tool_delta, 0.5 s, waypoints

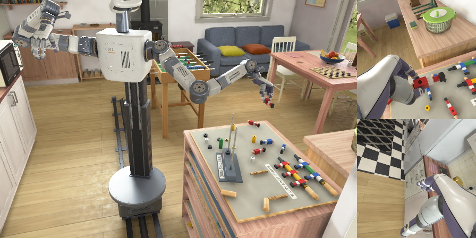R -630 377 1295, 0 100 0, -18 0 -98, 96, tips 15 -12 123, 21 106 124, 4 106 125, -13 107 122, -28 104 102. L 506 633 1347, 8 92 -38, -95 -4 -31, 5, tips 16 -32 124, 17 -59 126, 6 -45 62, -10 -43 56, -22 -42 51. Base. Camera 932, 1 49 87, 100 -2 0

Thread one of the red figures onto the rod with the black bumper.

R499501500500500500500 L524607491490498526495t504473489i504527487m500500501r500500500l500500500 B500500500
